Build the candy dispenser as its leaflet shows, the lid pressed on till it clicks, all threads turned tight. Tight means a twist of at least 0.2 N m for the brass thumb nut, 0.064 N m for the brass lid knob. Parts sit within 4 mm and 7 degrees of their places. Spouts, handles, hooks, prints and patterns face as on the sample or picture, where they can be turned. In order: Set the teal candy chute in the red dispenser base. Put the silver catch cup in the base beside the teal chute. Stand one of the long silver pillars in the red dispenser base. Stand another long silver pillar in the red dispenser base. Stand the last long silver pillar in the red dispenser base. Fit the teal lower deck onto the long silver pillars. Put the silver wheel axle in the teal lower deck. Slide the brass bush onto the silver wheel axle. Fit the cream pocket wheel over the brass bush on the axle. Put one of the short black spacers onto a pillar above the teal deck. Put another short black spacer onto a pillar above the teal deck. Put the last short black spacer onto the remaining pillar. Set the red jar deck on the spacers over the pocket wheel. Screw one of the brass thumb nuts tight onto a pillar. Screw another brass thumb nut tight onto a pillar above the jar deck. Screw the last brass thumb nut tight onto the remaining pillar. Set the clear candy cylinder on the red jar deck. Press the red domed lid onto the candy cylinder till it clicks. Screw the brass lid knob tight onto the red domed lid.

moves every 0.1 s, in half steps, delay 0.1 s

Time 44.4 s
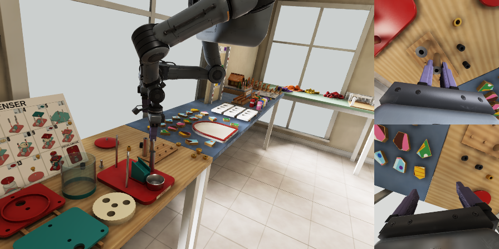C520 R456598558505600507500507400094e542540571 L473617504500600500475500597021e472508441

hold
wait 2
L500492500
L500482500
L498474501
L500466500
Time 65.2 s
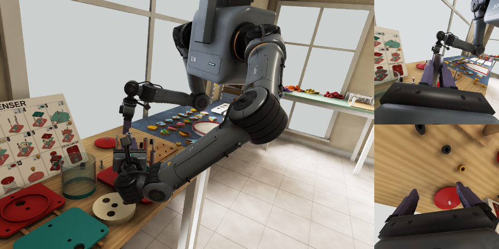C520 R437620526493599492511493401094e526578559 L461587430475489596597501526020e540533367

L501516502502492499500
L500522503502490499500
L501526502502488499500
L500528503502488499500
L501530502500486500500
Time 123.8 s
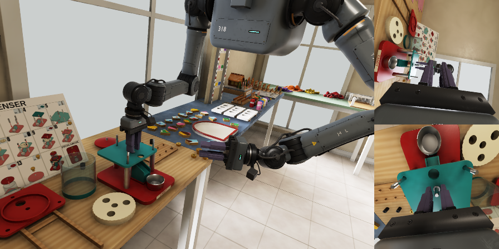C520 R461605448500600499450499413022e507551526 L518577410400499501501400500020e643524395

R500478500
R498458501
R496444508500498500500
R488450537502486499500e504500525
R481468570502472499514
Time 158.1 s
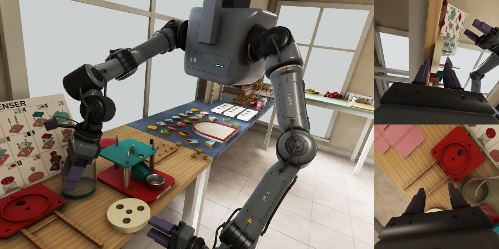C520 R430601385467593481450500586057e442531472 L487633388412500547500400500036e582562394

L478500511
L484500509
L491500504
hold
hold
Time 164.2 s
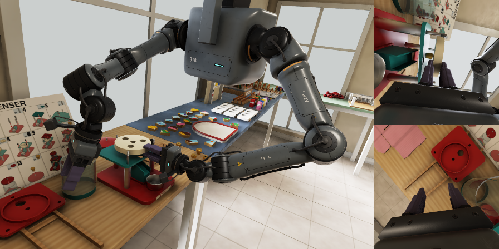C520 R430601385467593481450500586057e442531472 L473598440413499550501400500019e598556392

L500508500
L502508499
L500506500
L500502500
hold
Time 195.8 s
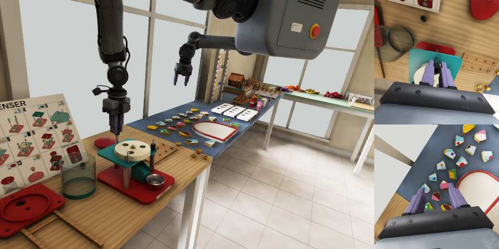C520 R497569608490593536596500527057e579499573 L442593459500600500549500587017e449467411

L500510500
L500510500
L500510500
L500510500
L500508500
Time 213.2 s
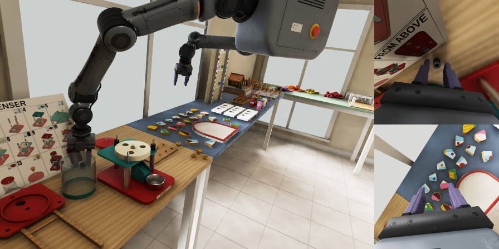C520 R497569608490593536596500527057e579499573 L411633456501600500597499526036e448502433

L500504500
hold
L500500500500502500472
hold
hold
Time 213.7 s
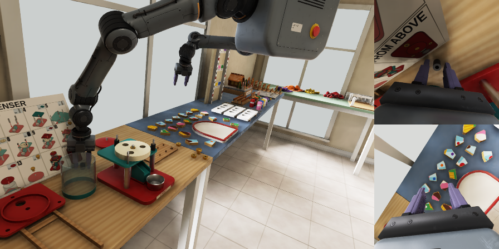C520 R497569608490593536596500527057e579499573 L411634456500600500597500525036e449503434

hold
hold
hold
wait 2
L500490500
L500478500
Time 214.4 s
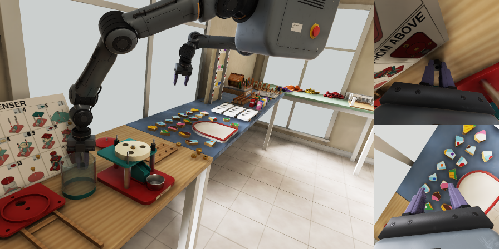C520 R497569608490593536596500527057e579499573 L411634456500600500597500525017e449503434

L499458498
L502440499
L506420495
L517410489500502500500
L537412479500506500500
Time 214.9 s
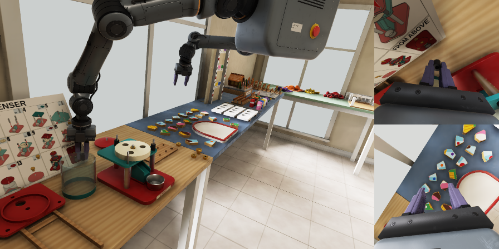C520 R497569608490593536596500527057e579499573 L412621455500600500597500525017e446491426

L560424470502508499500
L574438461500510497500
L580448457499510498500
L583456454500512500500
L585460453502512499500e525436463
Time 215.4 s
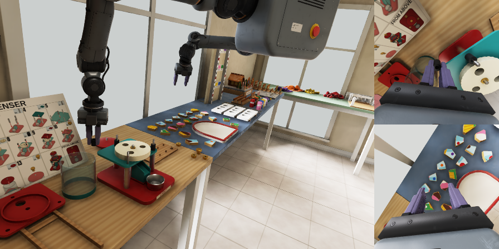C520 R497569608490593536596500527057e579499573 L427601446500600500598500517017e449468412

L588460453500512497500
R500500500 L586460455500512497500
L585460453500512500500
L582466455500512500500
L566484465500510500500
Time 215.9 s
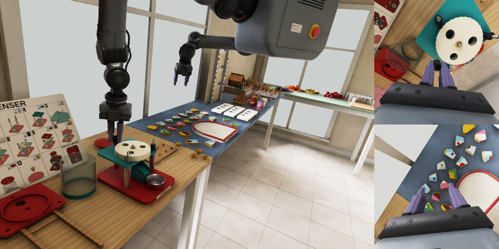C520 R497569608490593536596500527057e579499574 L451589433500600500600500506017e456450404

L548504474502506499500
L526516485
L509520496
L500514500
hold
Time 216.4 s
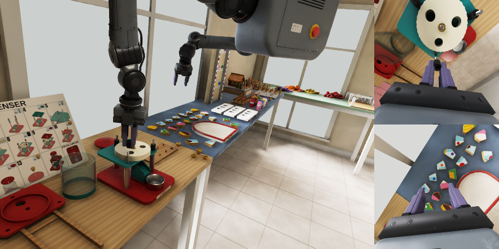C520 R497569608490593536596500527057e579499574 L462590427500600501600500501017e457448404

hold
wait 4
L498502501
L497506500
L497510500
L498512497
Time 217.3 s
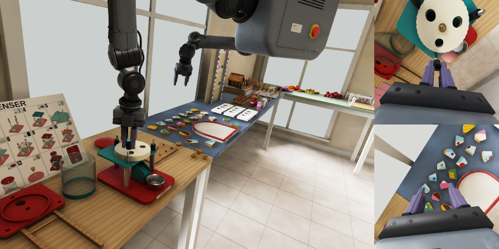C520 R497569608490593536596500527057e579499574 L461591427500600501600500501017e456449404

L499510498
L500510500
L500510500
L502510499
L500510500
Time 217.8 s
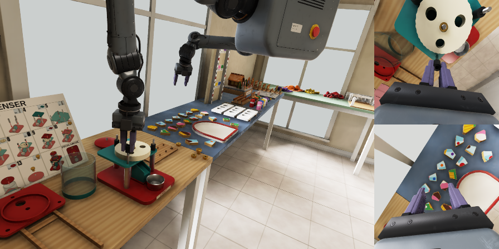C520 R497569608490593536596500527057e579499574 L461594427500600501600500501017e455452404

L500510500
L500510500
L500510500
L500510500
L500510500
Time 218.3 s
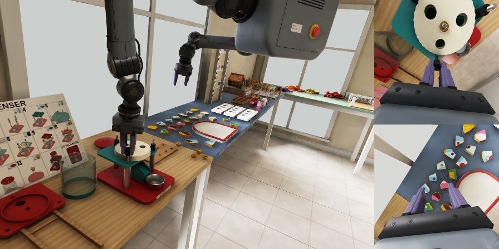C520 R497569608490593536596500527057e579499574 L461597427500600501600500501017e454454405

L500508500
hold
hold
hold
L500506500
L500514500
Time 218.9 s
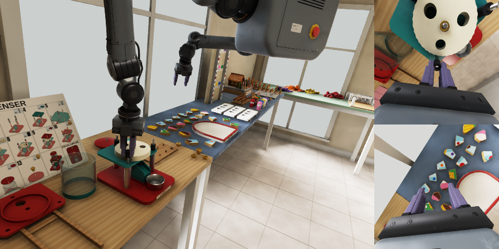C520 R497569608490593536596500527057e579499574 L461599427500600501600500501017e454456406

L500524500
L500528500
L500524500
L500516500
hold
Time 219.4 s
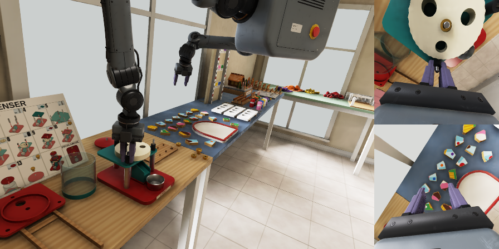C520 R497569608490593536596500527057e579499574 L461604427500600501600500501017e452461407

L500502500500502500514
hold
hold
hold
hold
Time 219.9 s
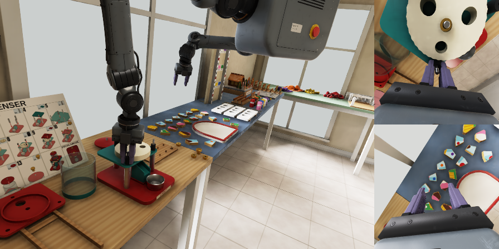C520 R497569608490593536596500527057e579499574 L461605427500600501600500500017e452462407

hold
hold
hold
L500490500
L500478500
L500460500
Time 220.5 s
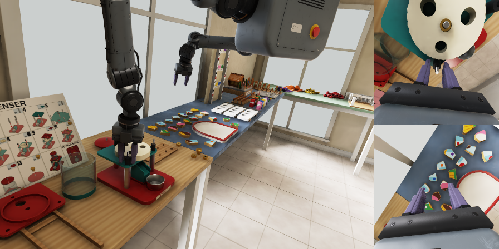C520 R497569608490593536596500527057e579499574 L461604427500600501600500500031e452462407

L496450495e520452480
L484458472e521458481
L471480449500500500491
L465514434
L459540430
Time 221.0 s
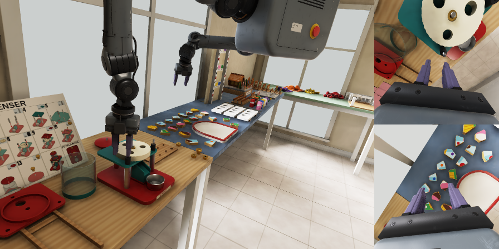C520 R497569608490593536596500527057e579499573 L457595419500600500600500500031e456451404

L466544438
L472534451
L480524467
L488514481
L494506492
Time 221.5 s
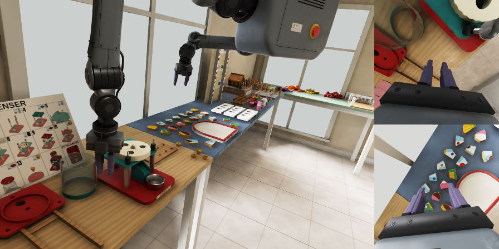C520 R497569608490593536596500527057e579499573 L449605406500600501600500500022e453459406

hold
hold
hold
R500504500 L500504500
R500518500e500518500 L500518500e502518499
R500536500e500536500 L502534499e502534499
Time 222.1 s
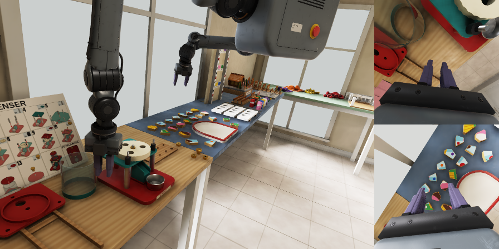C520 R497570608490593536596500527057e579499573 L448606405500600501600500500022e453460406

R502546499e500546500 L502546499e500546500
R500546500e500544500 L500548500e498548501
R500546500e500544500 L500546500e498546501
R500536500e500540500 L500534500e503534498
R500518500e500524500 L500518500
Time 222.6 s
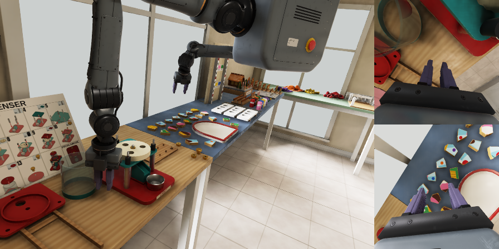C520 R497582608490593536596500527057e579510573 L448618405500600501600500500022e453472406

hold
hold
hold
L500500500
hold
L496500498500496500500
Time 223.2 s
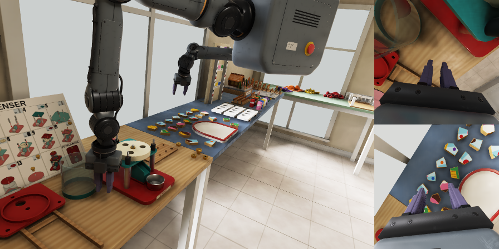C520 R497583608490593536596500527057e579513573 L448620405500600501600500500022e453474406

L494502495500492500500
L486502485500486500500
L479500479500478500500
L469500473498470501500
L464502469500466500500
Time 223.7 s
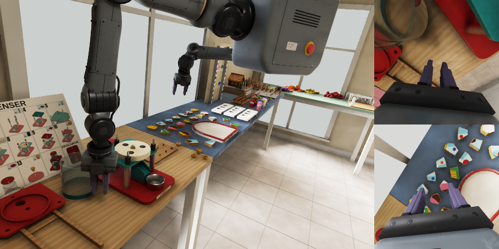C520 R497583608490593536596500527057e579513573 L445620402500600501599500511022e453474406

L460502468500462500500
L459502469500460500500
L459502476500458500500
L459502479500458500500
L457502480498460501500
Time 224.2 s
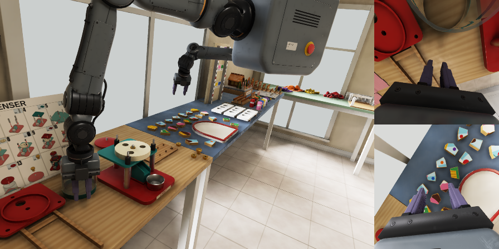C520 R497583608490593536596500527057e579513573 L435620394500600500589500546022e452477406

L458502484498460501500
L457502490500460500500
L457502493500460500500
L456502496500458500500
L457502500500458500500
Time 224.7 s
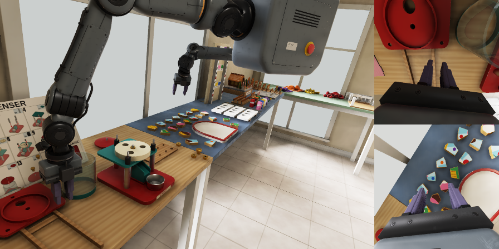C520 R497583608490593536596500527057e579513573 L423621391500600500565500576022e451481408

L457502503498460501500
L456502508498460501500
L457502513500458500500
L457502516500458500500
L456502518500460500500
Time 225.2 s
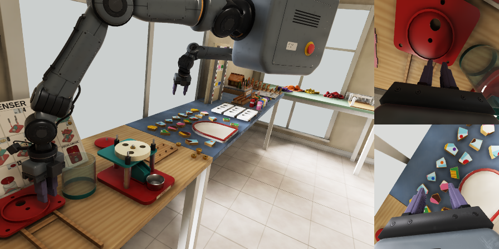C520 R497583608490593536596500527057e579513573 L411621392500600500530500595022e450487410

L456502521498460501500
L457502526498460501500
L459502529500462500500
L463502528500466500500
L467502525500470500500
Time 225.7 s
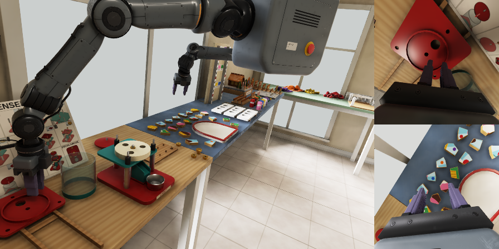C520 R497583608490593536596500527057e579513573 L399622399500600500492500600022e449493414

L476502518500478500500
L486502511500486500500
L492500506
hold
hold
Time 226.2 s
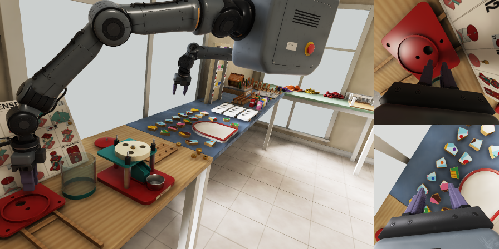C520 R497583608490593536596500527057e579513573 L393622403500600500474500596022e448497418

hold
hold
L500508500
L501516502
L501524504
L501528504
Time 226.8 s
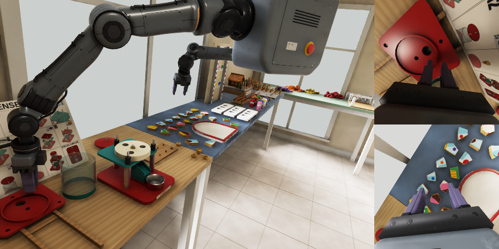C520 R497583608490593536596500527057e579513573 L393624404500600500474500597022e448499418

L502526503501502502500
L501522502
L499516498
L498514501
hold
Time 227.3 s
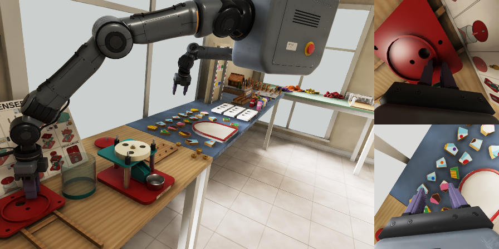C520 R497583608490593536596500527057e579513573 L393631404500600500475500597022e449506421

L500502500
L500502500500500500478
hold
hold
hold
hold
